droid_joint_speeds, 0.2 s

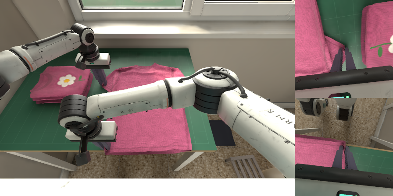R joints 71 -15 -98 84 -109 86 -79, 288 155 774, 0 0 -100, 0 100 0, 9. L joints 73 26 -83 56 77 -79 31, 601 222 775, 4 0 -100, 0 100 0, 10. Torso joints 337. Base. Head 0 55. Camera 141 0 1295, 57 0 -82, 0 -100 0

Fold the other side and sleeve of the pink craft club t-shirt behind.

[0.01, 0.03, -0.01, 0.07, -0.03, 0.00, 0.04, 0.95, 0.00, -0.02, 0.00, 0.01, -0.01, 0.00, 0.03, 0.94, 0.000, 0.000, 0.000, 0.00, 0.00, 0.00]
